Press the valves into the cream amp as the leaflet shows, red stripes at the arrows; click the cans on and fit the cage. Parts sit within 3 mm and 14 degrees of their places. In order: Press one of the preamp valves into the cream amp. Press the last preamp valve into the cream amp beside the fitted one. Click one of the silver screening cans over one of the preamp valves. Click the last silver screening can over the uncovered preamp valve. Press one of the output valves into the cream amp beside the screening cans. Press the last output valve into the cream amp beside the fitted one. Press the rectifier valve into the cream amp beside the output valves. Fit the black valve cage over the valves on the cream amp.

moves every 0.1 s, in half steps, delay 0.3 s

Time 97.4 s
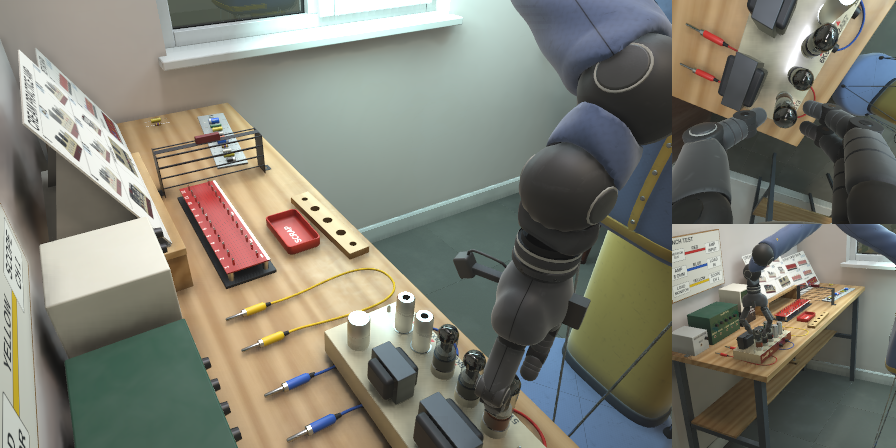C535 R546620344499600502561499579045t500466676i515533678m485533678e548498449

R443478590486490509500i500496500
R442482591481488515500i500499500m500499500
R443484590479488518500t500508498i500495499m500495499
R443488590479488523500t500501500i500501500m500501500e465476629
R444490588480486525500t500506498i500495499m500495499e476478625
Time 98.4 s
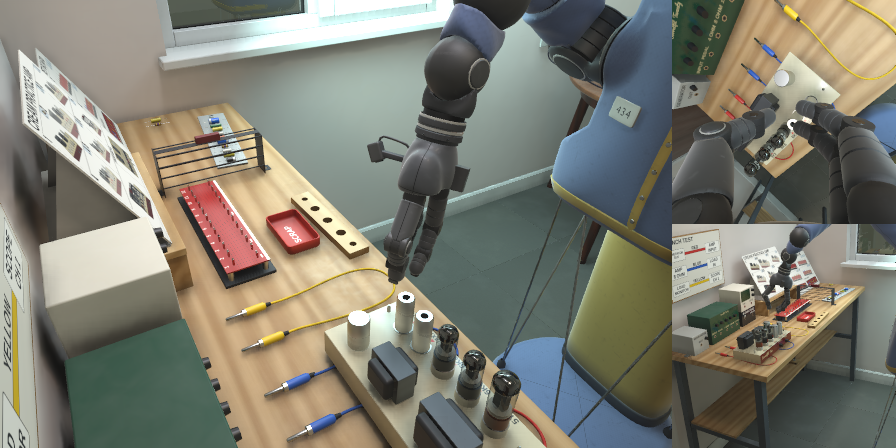C535 R517609385476594474540534585023t500478675i515524677m485523677e532482506

R445494586495490536500e468540603
R445498586497490535500e464554601
R442496587504490531500e464560601
R442496587512492529500e468560594
R441496584517492523500e474564591
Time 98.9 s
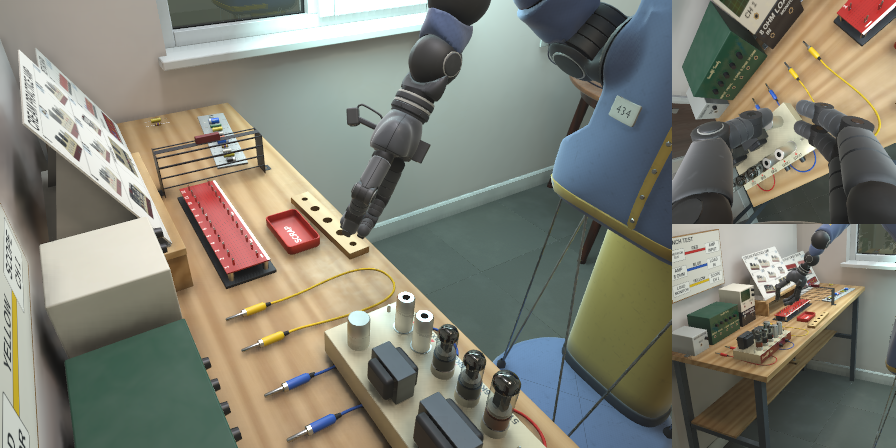C535 R502608409453579460516552584029t500474676i515525678m485525678e527485535

R442496583520492518500
R440496586522492514500e498540580
R441494584523492512500e494552583
R441496584527492505500e498548576
R439498585530492498500e508528561
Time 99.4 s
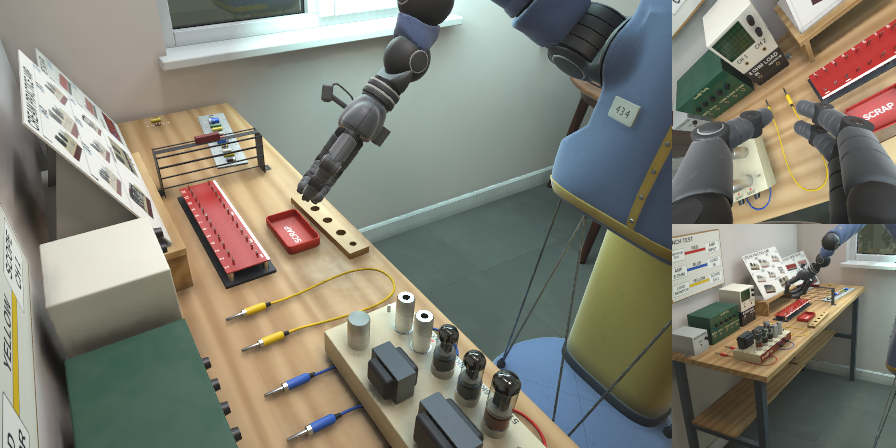C535 R484607433439570462496544589029t500474676i515525678m485525678e521500562

R440498582532492492500e507524554
R441496580531490485500e500538550
R440498582529490479500e499536540
R441500580526490477500e501518523
R442498578525488475500e502506510
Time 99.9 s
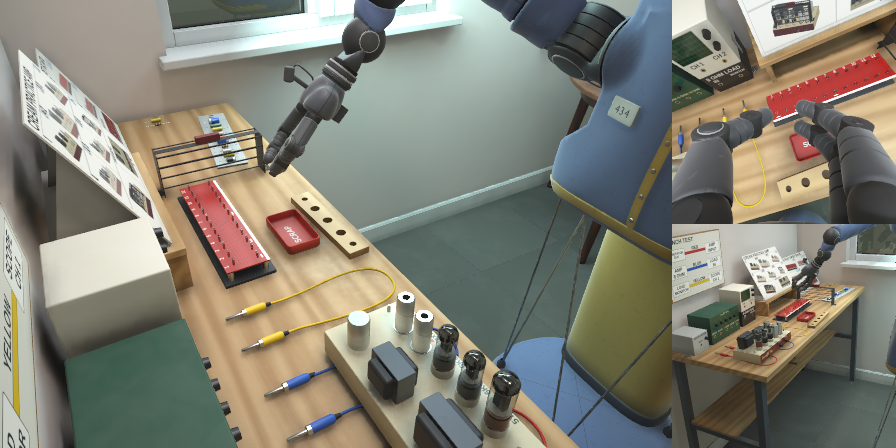C535 R467607457441577475486521597029t500474676i515525678m485525678e522509581

R441498577524488472500e498504499
R440502579521488470500e494504490
R439504581518486471500e495490479
R440504583515486472500e491488470
R440504583512486473500e483498464
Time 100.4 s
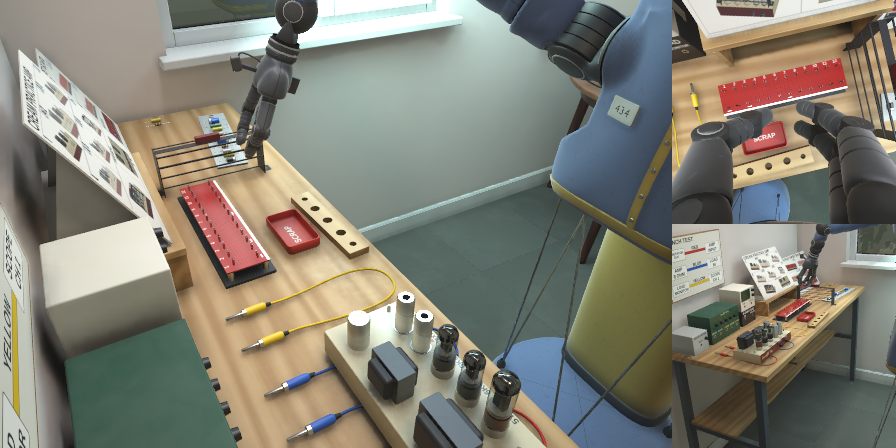C535 R451608480463592490477501597029t500474676i515525678m485525678e523513587

R439508585510486473500e477508458
R438512587508488477500e474512455
R440514583505488487500e479516468
R443516581503488495500e483518482
R450518576503490499500
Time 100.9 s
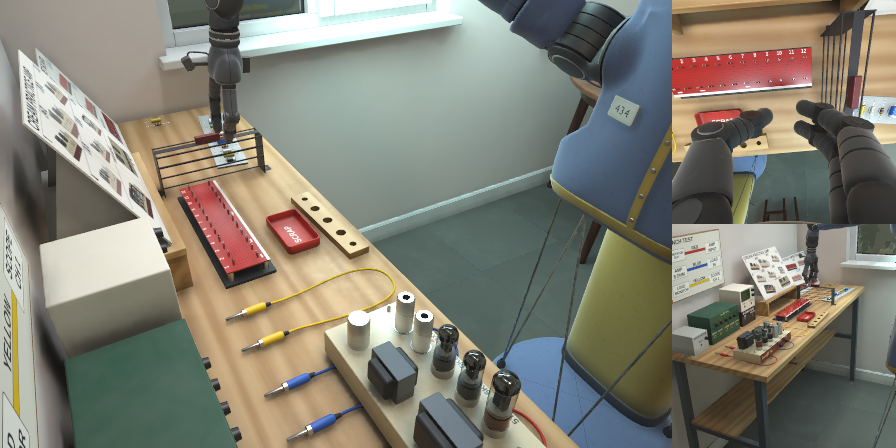C535 R434611504491600498463499593029t500474676i515525678m485525678e520512580

R459520564502494501500
R472520544502496501500
R484516526
R493506510501498503500
hold
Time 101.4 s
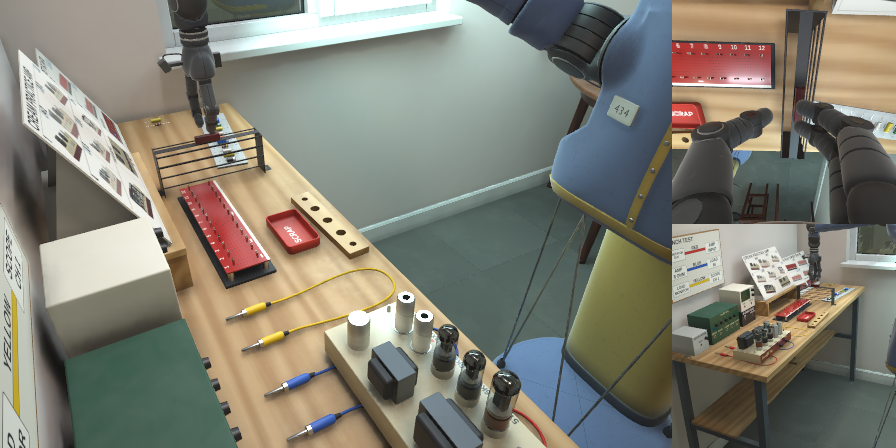C535 R419616525500600499455501589029t500474676i515525678m485525678e517516576

hold
hold
hold
hold
R505496496
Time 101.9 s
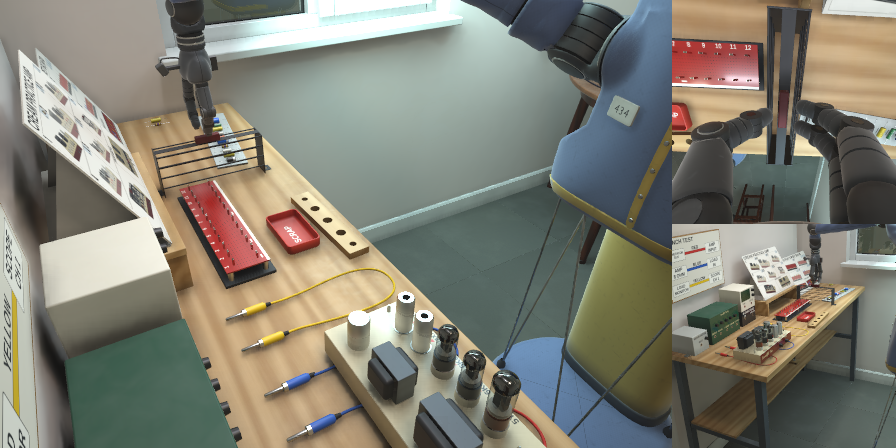C535 R416619529499600500453500588029t500474676i515525678m485525678e516518577

hold
hold
hold
R503510499501500498500
R502526501502502496500t500504500i500496500m500496500
R502532501i500495500m500495500
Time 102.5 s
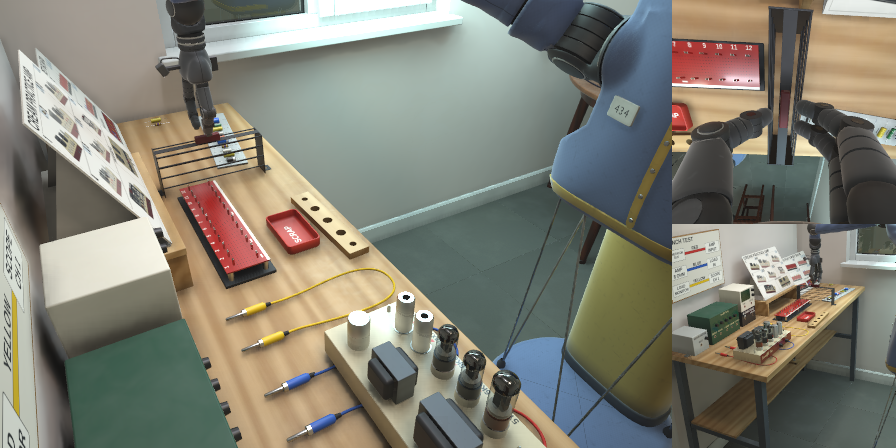C535 R416619529499600500453500588029t500474676i515525678m485525678e516518577

R503528499t500505500i500495500m500495500
R504512500t500505500i500495500m500495500
Rt500504500i500495500m500495500
Rt500504500i500495500m500495500
Rt500504500i500495500m500495500
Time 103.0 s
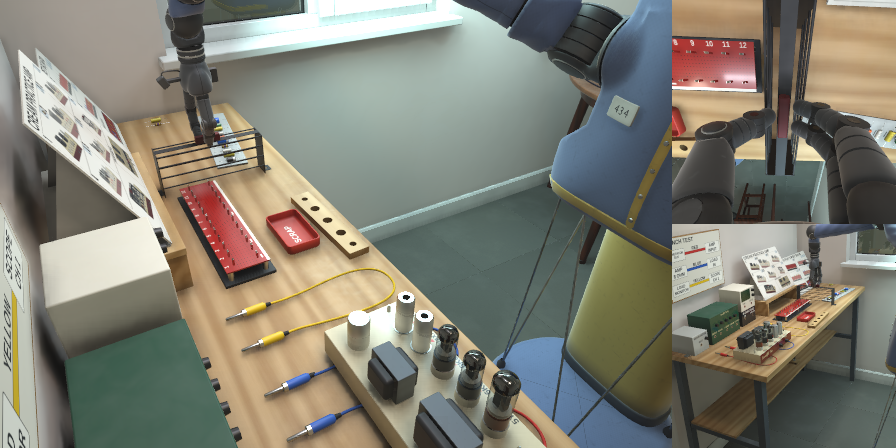C535 R416626529501600500454500589020t500478676i515520678m485520678e514521576

R503498499t500505500i500495500m500495500
Rt500505498i500496498m500496498
R503494499t500516492i500487494m500487494
R503480499t500527485i500479489m500479489
R505460498500502500500t500530483i500476488m500476488
R521436500500506500500m500476489
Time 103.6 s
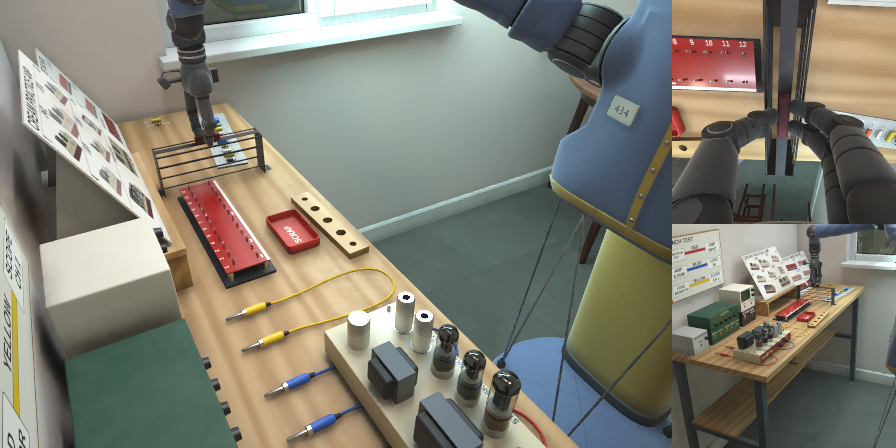C535 R416626529500600500454500589011t500482677i515515679m485515679e514521576

R536420497500508500500i500476489
R555418486500512500500
R568424471500514500500e526462516
R574436456500516500500e530448503
R575446445501518498500e525454495
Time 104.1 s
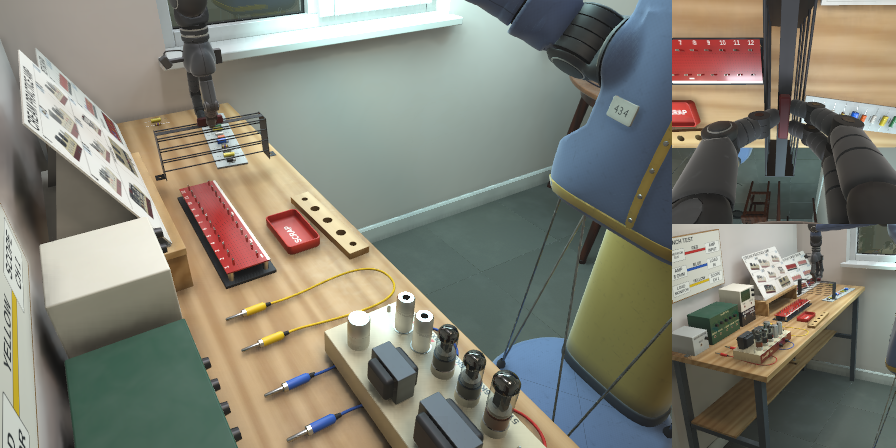C535 R421613529500600500458500591007t500485675i515514677m485515677e518516578

R575454436501518498500e515472497
R573460432501520498500e507484495
R573464428501522498500e511472483
R570468424498522499500e514462474
R570468420498522499500e510470473
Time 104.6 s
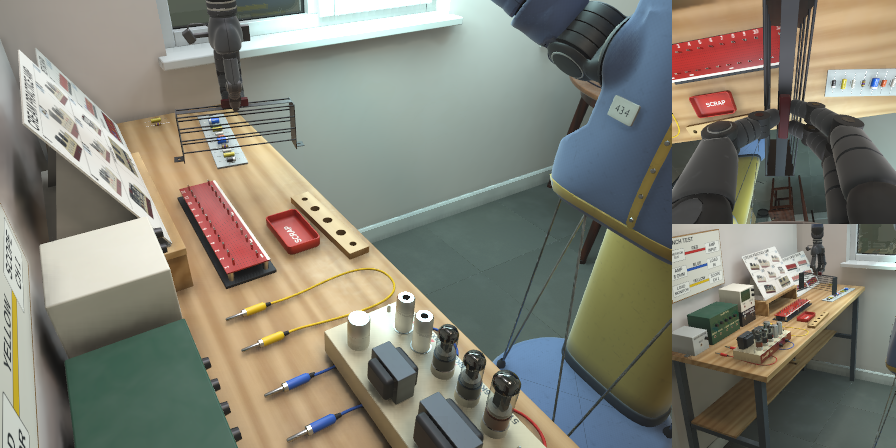C535 R439599517500600501472499596007t500485675i515514678m485515678e526504582

R568472419498522499500e500484475
R564474419498524499500e503474465
R564478419498526499500e507466456
R566478415498526499500e503474456
R564478414498526499500e495486459
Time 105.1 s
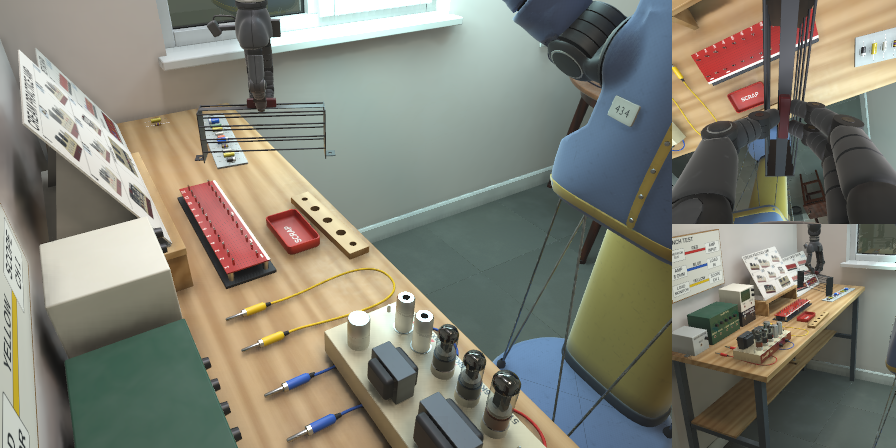C535 R459591494500600500494499600007t500485675i515514678m485515678e530495577

R561480415498524499500
R560482414498526499500
R559482411498526499500e492490448
R560484409500526500500e508470438
R560482409500526500500e509470437
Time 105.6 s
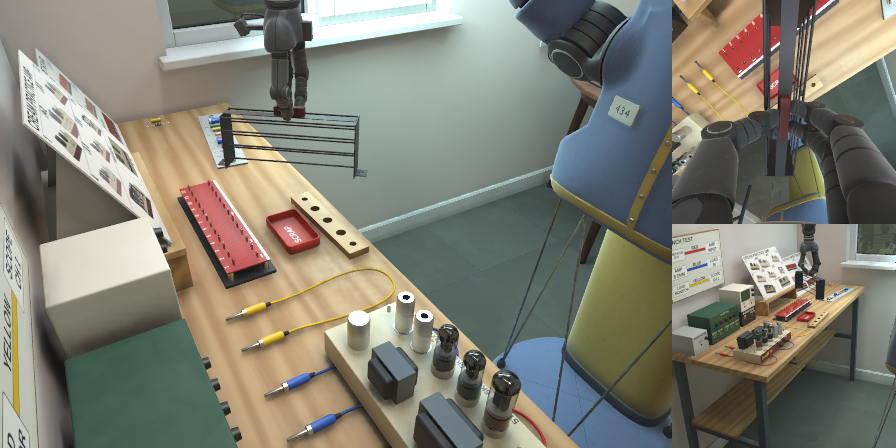C535 R475587471500600500519500598007t500485675i515514678m485515678e531488566

R562482410498526499500e500486441
R556486412498526499500e492498443
R554490411498526499500e490500438
R554488411498524499500e493500437
R556488412498524499500e494502435
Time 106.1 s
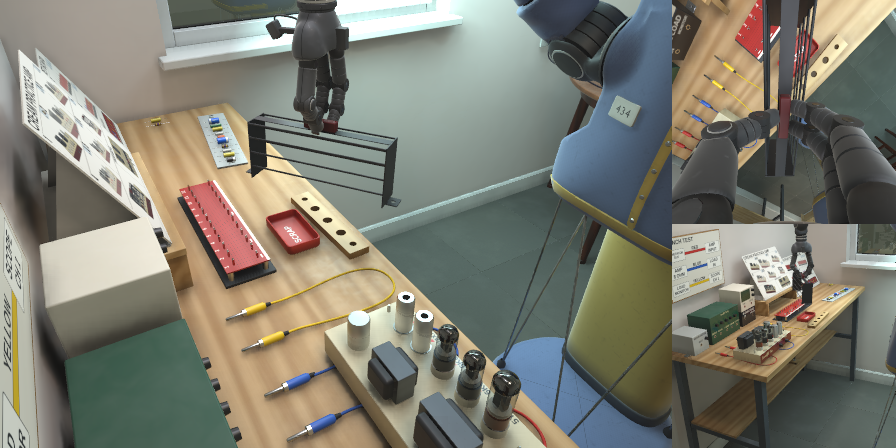C535 R491583446500600500543500590007t500485675i515514678m485515678e532481550

R557488410499524502500e499498429
R555488409499524502500e518480424
R554490408498524499500e521480423
R554490408498522499500e510494422
R551492409498520499500t500528485m500475488e503506422
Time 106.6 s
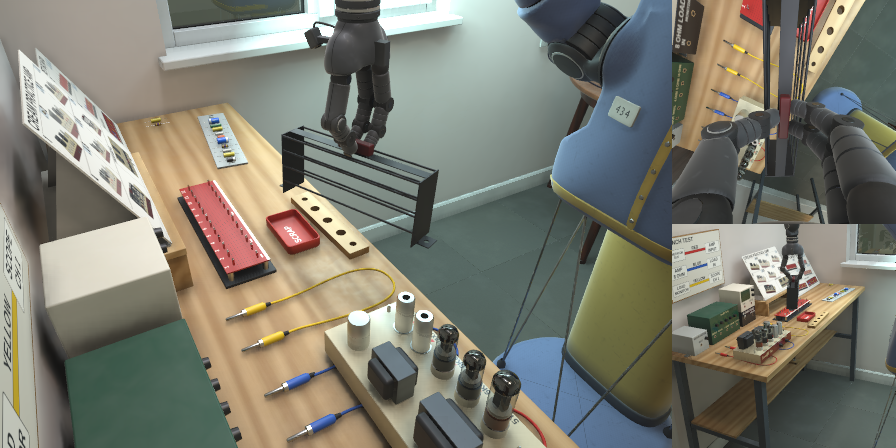C535 R505582422499600500563500578007t500485675i515514678m485515678e532480530

R550494411498520499500e503510422
R552496407498520499500e508512418
R552496407499518502500
R552496407499516502500
R552498407498514499500
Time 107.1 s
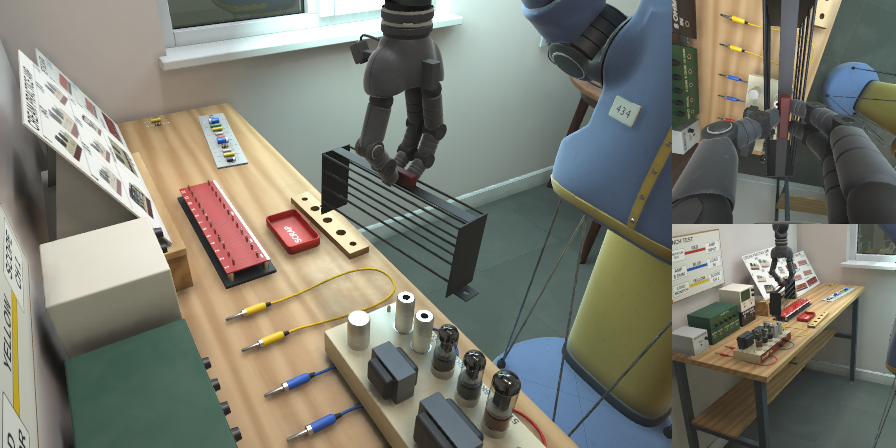C535 R519581397500600500578500563007t500485675i515514678m485515678e536477508

R546502418498512499500
R540504426500512500500e529504429
R529508445500508500500e536492445
R522508464499504502500e522498467
R513504484e506506485
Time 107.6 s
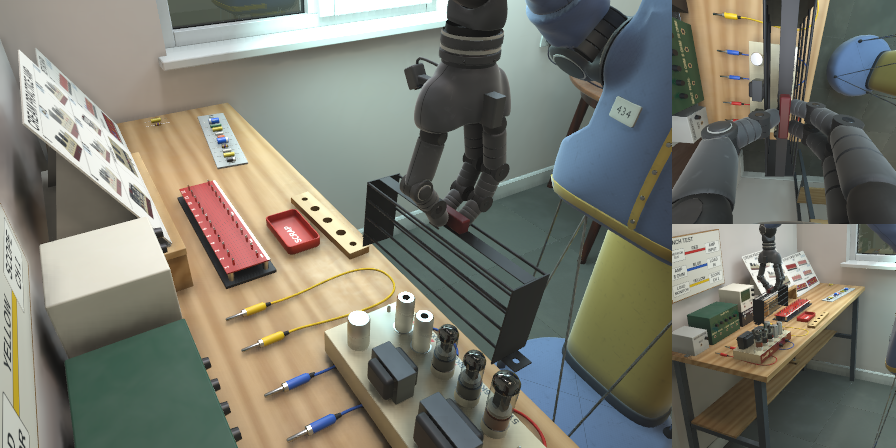C535 R530581374500600500585500552007t500485675i515514678m485515678e540481485

Re497504496
hold
hold
hold
hold
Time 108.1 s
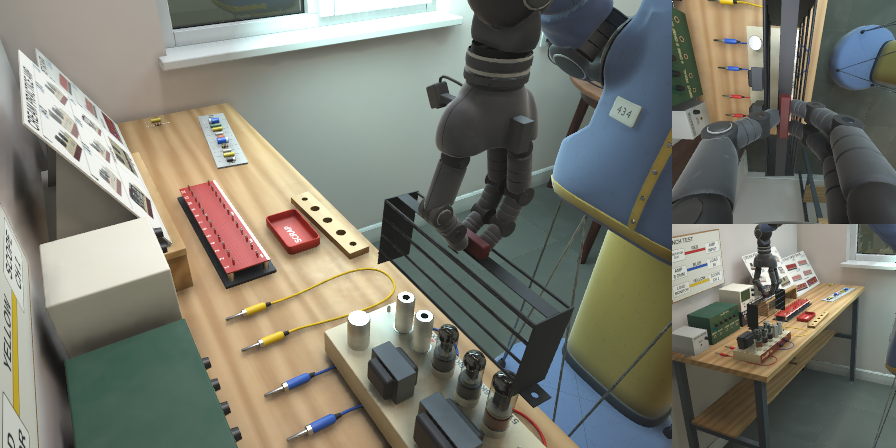C535 R534584366500600500587500549007t500485675i515514678m485515678e546480476

R503504499502500496500
R503516499501500494500
R501528498501500494500
R500534500503500495500
R503538499
R505544498
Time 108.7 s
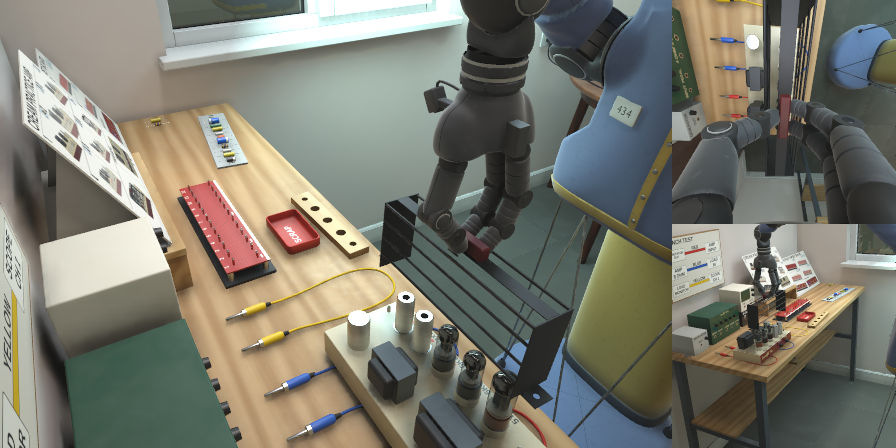C535 R535585366501600500587499549007t500485675i515514678m485515678e544481476

R504548500e480528491
R504546500e481528492
R504546500e480530491
R503544499e481530490
R503540499e482526491
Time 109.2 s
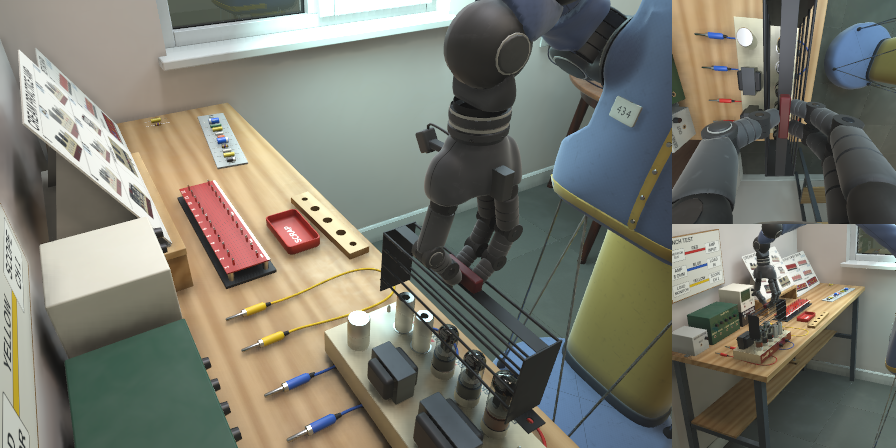C535 R534597366505600502587495549007t500485675i515514678m485515678e539488474

R503534499e486522492
R503524499e490518493
R504516500e492516494
R503506499e496510495
R503498499e497506496
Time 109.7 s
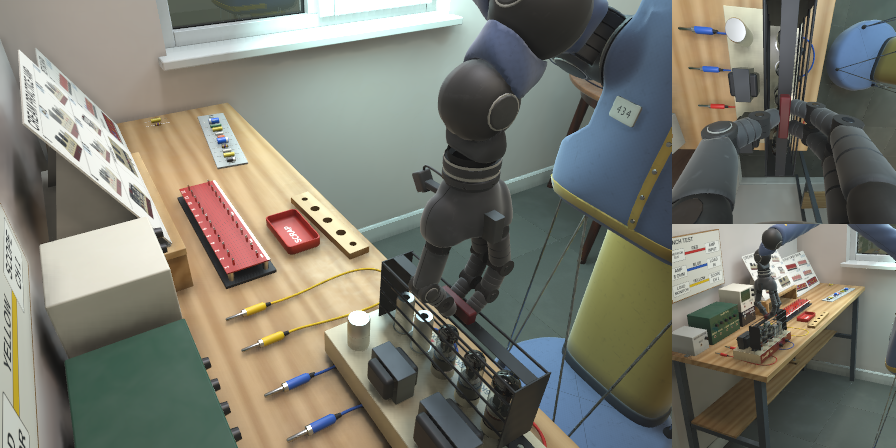C535 R534611366505600501587495549007t500485675i515514678m485515678e535494472

Re499504497
hold
R503500499t500521490i500481491m500481491
R503498499t500507498i500493498m500493498
Rt500499500i500501500m500501500
Rt500498500i500502500m500502500
R503498499t500497500i500503500m500503500
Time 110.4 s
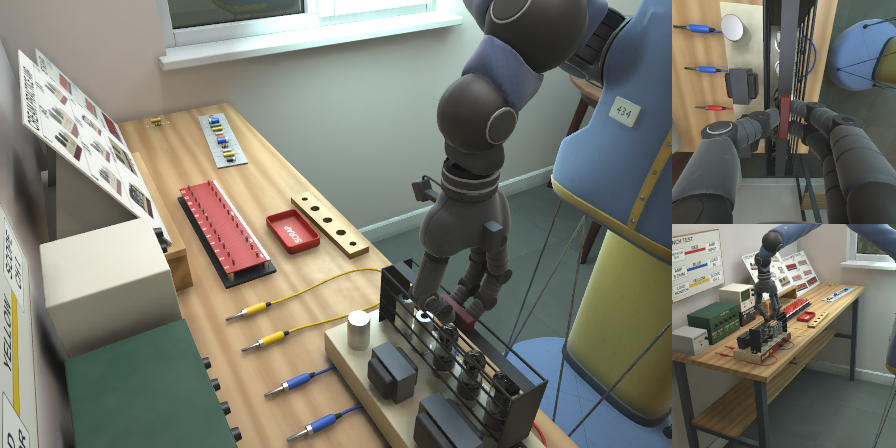C535 R534613366505600501587495549009t500484676i515515678m485515678e534496472

Rt500497500i500504500m500504500
Rt500492500i500509500m500508500
Ri500507500
hold
Rt500496501
R503492499t500496501i500502500
